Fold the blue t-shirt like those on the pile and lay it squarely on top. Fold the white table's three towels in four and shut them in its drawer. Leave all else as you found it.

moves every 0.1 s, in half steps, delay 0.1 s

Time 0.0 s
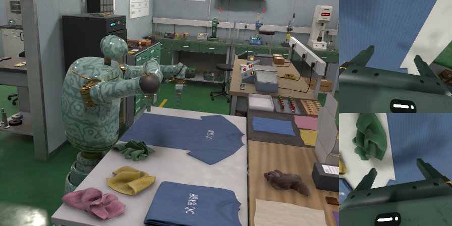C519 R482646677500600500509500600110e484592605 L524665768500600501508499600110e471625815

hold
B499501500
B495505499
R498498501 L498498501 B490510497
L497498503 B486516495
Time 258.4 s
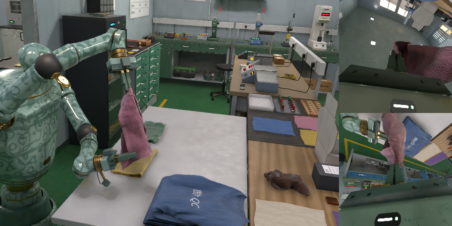C519 R465590562529585456584499554002e397564542 L476647544595470504501515599003e411660613

hold
hold
hold
Le506492500
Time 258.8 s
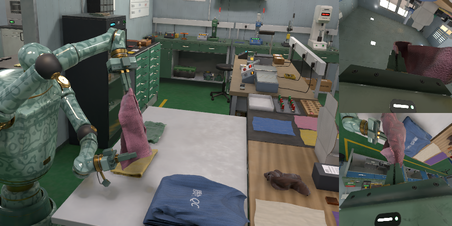C519 R465590562529585456584499554002e397564542 L476647544595470504501515599003e411660613

L497498500e518478500
Le528466500
Le530460498
L500500500e527458498
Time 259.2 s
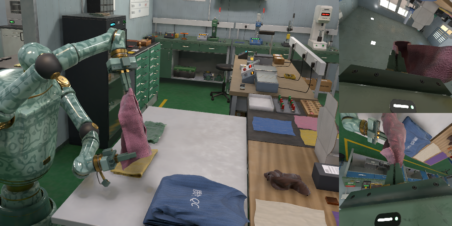C519 R465590562529585456584499554002e397564542 L476647544595470503501515599003e414656613

Le523456493
Le519456492
Le517454489
L497500500e512454487
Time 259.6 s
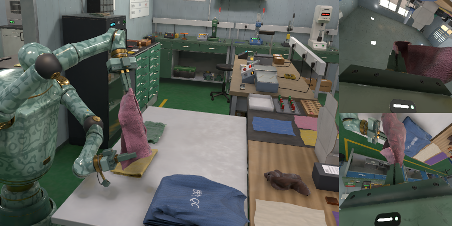C519 R465590562529585456584499554002e397564542 L476647544595469503501515599003e419647612

Le508452485
R503498497499496498500 L491496502502502509500
R509498492499492498500 L481490503507504520500
R514500488500490500500 L473486505509506526500
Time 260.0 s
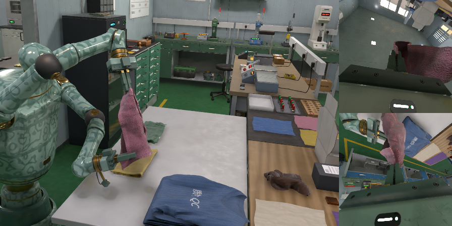C519 R466590562530585456583499555002e397564542 L475647544596471503502515599003e422639611

R515500487500490500500 L470482505509508526500e526480528
R515498487500490500500 L469484503509508526500
R515498487500488500500 L469484503510508528500
R515498487502488499500 L467484504510508528500
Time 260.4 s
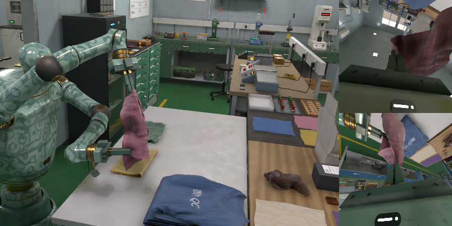C519 R469590559533585459578500562002e398567538 L468644545600493495505507600003e428635618

R515500487500488500500 L467482504510508528500
R515498487500488500500 L467482504510508528500e509496511
R515498487499488498500 L467484504509508526500e506496508
R510498481499484498500 L472482508508508528500
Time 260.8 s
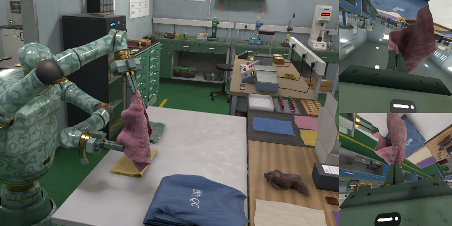C519 R472590557536585462573499568002e400568535 L462641546599511490510502600003e430634620

R503500469500478500500 L479478512508510528500
R496500459502474499500 L483476517506512526500
R497502456500472500500e496518427 L484476519506512526500
R498502457500472500500e497526432 L486476517505512527500
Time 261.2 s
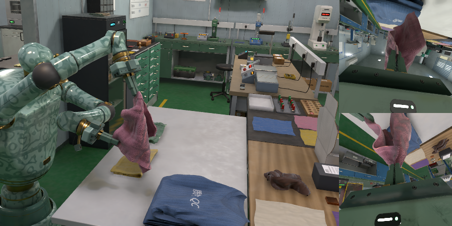C519 R474590551542585467563499578002e399570525 L458637548594531484517499599003e431634623

R496502459500472500500 L487474519505512527500
R496502459500474500500 L484474519506512526500e510484512
R495500457500472500500 L481474518506512526500e514464517
R493504461500472500500 L487472522507512523500e519450526
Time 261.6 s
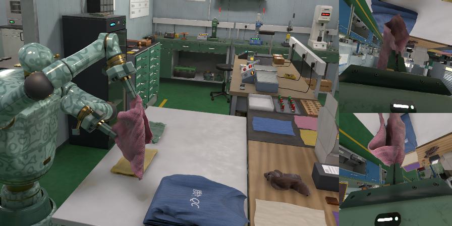C519 R473591541548585477544499590002e397576509 L454632552583552478527499596003e434631627

R489510465500472500500 L491470523505516519500e522446536
R484514469500472500500 L495470525507518515500e522448542
R483516470500472500500 L495470525507520515500e519450541
R483516470501470502500 L494468524507520515500e514458538
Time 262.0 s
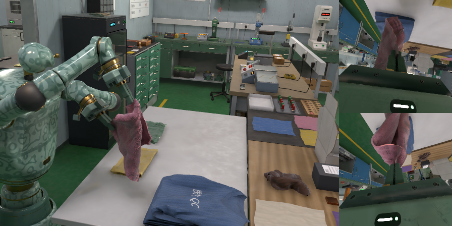C519 R471593534552584486527499596002e395581500 L453626557573562472536499593003e437623633

R484516469498470501500 L492468525507520515500e509472529
R484514469500472500500 L493466526507520515500
R483516470500472500500 L495468528507520515500
R483514470500472500500 L495468525507518515500
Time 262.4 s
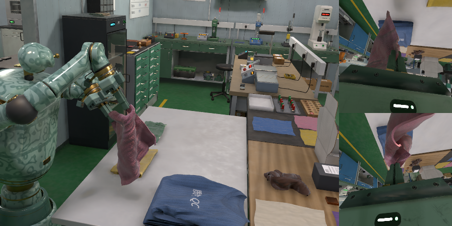C519 R468597528553585497506499600002e391589490 L452620562562571466549499587003e440616640

R483514470500470500500 L495468525507518515500
R483520486500472500500 L500468528507518512500
R486530509500478500500 L509468532505518506500
R489536527498480501500 L517468533504516505500e504486533
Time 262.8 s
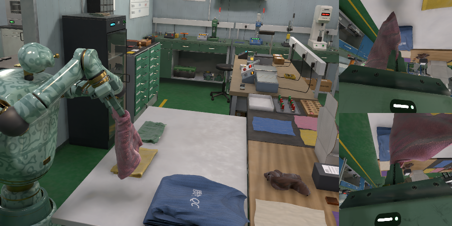C519 R464600522553584509485499599002e387595484 L451613567549579463560500580003e441612645

R489536533500480503500 L518470534503516503500e503484534
R489536530501480502500 L518470534503516503500e502488530
R489536530500480500500 L517468533504516502500
R487536532500478500500 L519470531504516502500
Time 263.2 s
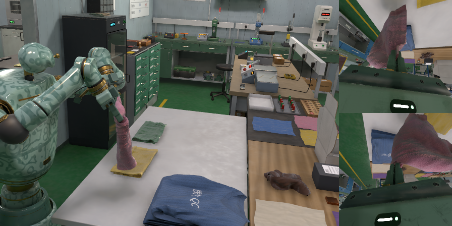C519 R462608528550585516472499596002e387601482 L455607574543581460569500572003e442609652

R487536532500478500500 L520470533503516503500
R489536530500480500500 L518470534503516503500
R489536530500480500500 L517468533504516502500e496474527
R487536532500480500500 L517468533504516502500
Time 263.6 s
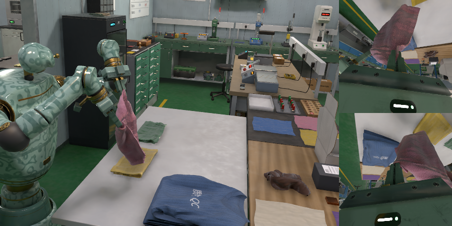C519 R460616535548585523458500591002e388607481 L459601581536583457577500564003e442607656

R486536530500480500500 L516468534503516503500
R490528522500484500500 L512476527503512503500
L505488512501506502500
R498502501
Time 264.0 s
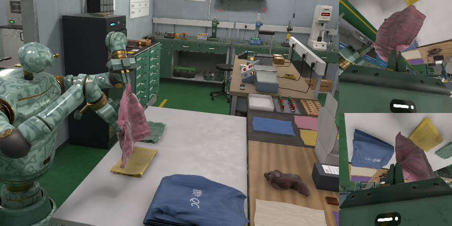C519 R458623541544585529446500584002e389612481 L463595588529585456583500555003e441602660

hold
hold
R498498501
hold
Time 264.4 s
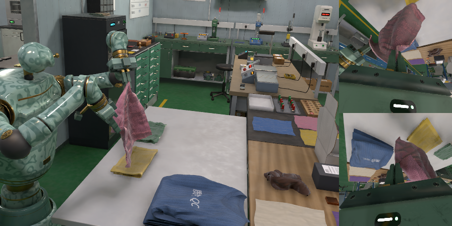C519 R458624541544585529445499584002e389612481 L463595588529585456584500555003e441602661

L500498500
hold
hold
hold
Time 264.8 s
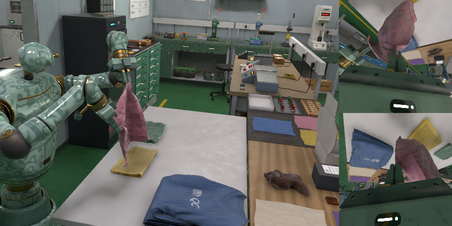C519 R458624541544585529445499584002e389612481 L463595588529585456584500555003e441602660

hold
hold
hold
hold
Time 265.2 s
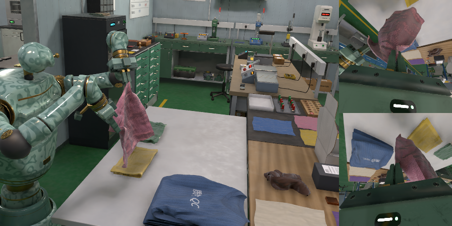C519 R458624541544585529445499584002e389612481 L463595588529585456584500555003e441602660

hold
hold
hold
hold
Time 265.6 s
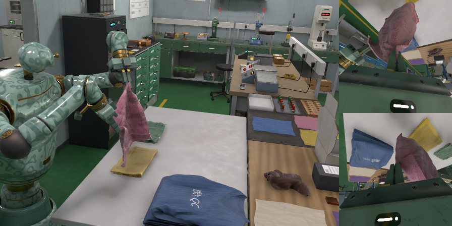C519 R458624541544585529445499584002e389612481 L463595588529585456584500555003e441602660

hold
hold
hold
hold
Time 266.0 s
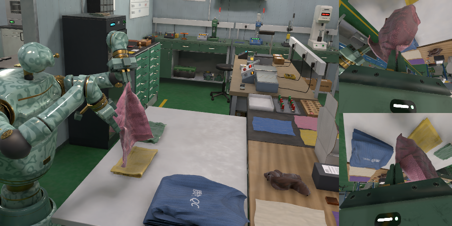C519 R458624541544585529445499584002e389612481 L463595588529585456584500555003e441602660

hold
hold
hold
hold
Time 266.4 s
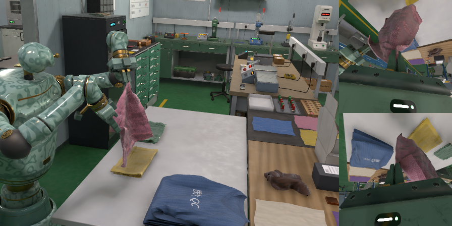C519 R458624541544585529445499584002e389612481 L463595588529585456584500555003e441602660

hold
hold
hold
hold
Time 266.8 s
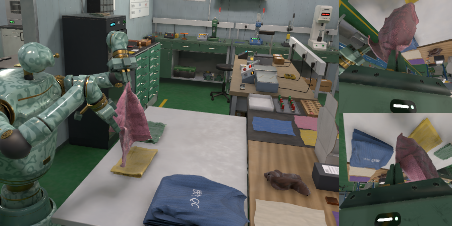C519 R458624541544585529445499584002e389612481 L463595588529585456584500555003e441602660

hold
hold
hold
hold
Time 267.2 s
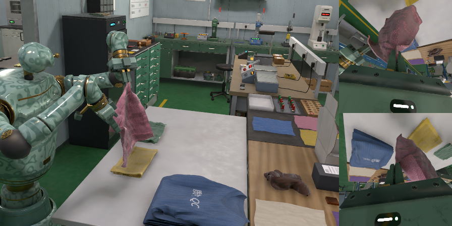C519 R458624541544585529445499584002e389612481 L463595588529585456584500555003e441602660

hold
hold
hold
hold
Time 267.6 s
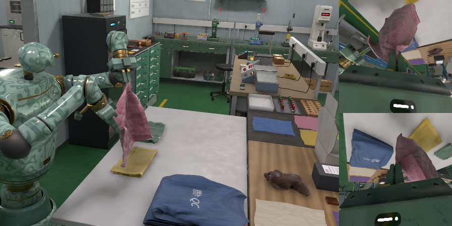C519 R458624541544585529445499584002e389612481 L463595588529585456584500555003e441602660

hold
hold
hold
hold
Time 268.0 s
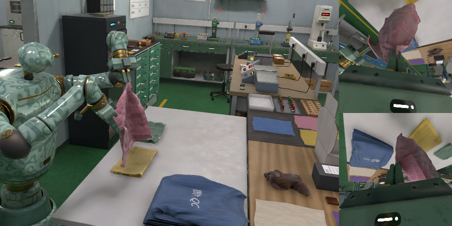C519 R458624541544585529445499584002e389612481 L463595588529585456584500555003e441602660

hold
hold
hold
R505512527500502494500 L506498513
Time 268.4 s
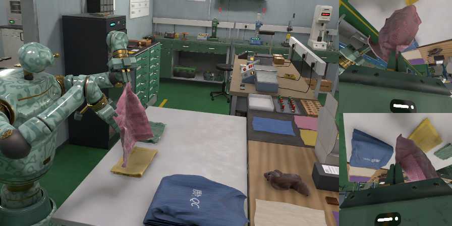C519 R458624541544585529445499584002e389612481 L463595588529585456584500555003e441602660

R511524553502504487500 L515496524
R514530567501506486500e528532524 L521494532e498492528
R516528565501508486500 L520494530
R514528564503508485500 L519492529
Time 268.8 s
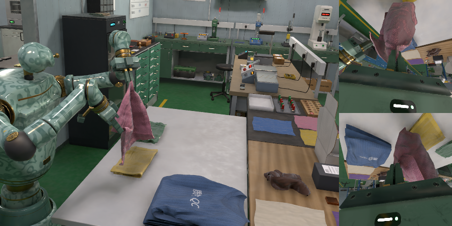C519 R460628549550582528448502585002e392616484 L466594592529585456584500555003e441601664

R513526565503506485500 L519492529
R513528565501506486500 L520494530
R513528562501506486500 L520496530
R510524555501506486500 L517496523
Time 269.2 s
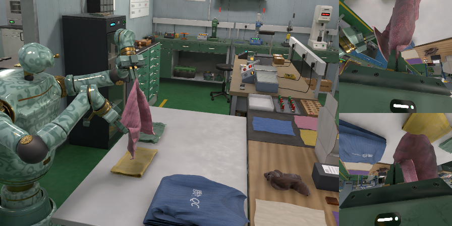C519 R464634563560576526453506588002e398621491 L471593597529585456584500555003e440601668

R507516546501504489500 L511496517
R506512542501504489500 L507496512
R508514540499504490500 L509498514
R506516542499506490500 L510498512
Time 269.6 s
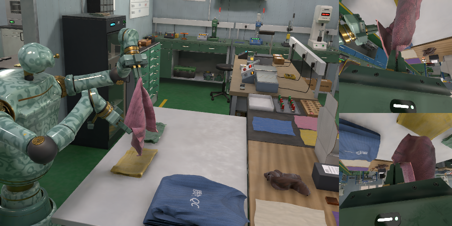C519 R466638573567570524457510590002e403624497 L474593601529585456584500555003e440601670

R505514540502506490500 L510498512
R505514540502504490500 L510496512
R505512537501504492511 L510496512
R502506524 L505498509
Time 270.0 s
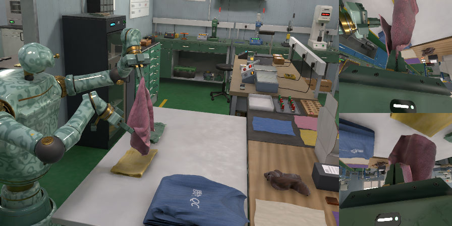C519 R468641582572565522461512591002e407627504 L476592604529585456584500555003e440601671

R499500508500502497513 L501498504
R496496498
R495496497499500498514
R496496498
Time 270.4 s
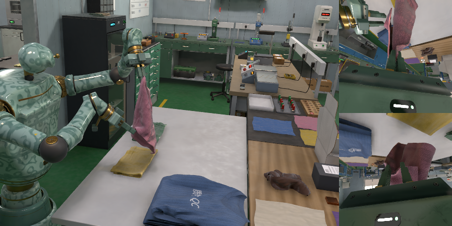C519 R468642585574563521463513592026e408628507 L477592605529585456584500555003e440601671

R494496500
R480492498502500496500
R466490494504500492500
R459490495505500490500
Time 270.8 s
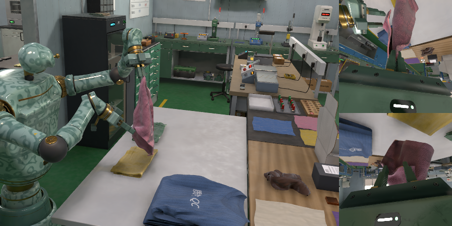C519 R467641584575563521463514592040e408628506 L477592605529585456584500555003e440601671

R458490496504500489503
R459490498504502489500
R459490495504502489500
R459490495504500489500
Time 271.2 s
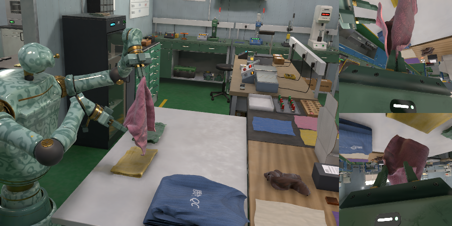C519 R458639584580556523464514592043e406629503 L477592605529585456584500555003e440601671

R459490495504500489500
R458488496505500490500
R458488496505500490500
R459488495504502489500
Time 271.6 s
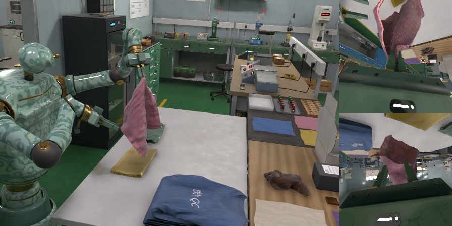C519 R449637583584549524465513593043e404630500 L477592605529585456584500555003e440601671

R462490495504502489500
R476494499
hold
R498500501
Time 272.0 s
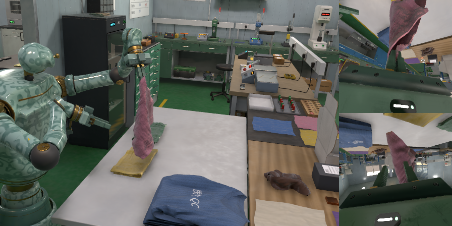C519 R442636582587542525467513593043e403632499 L477592605529585456584500555003e440601671

hold
hold
hold
hold
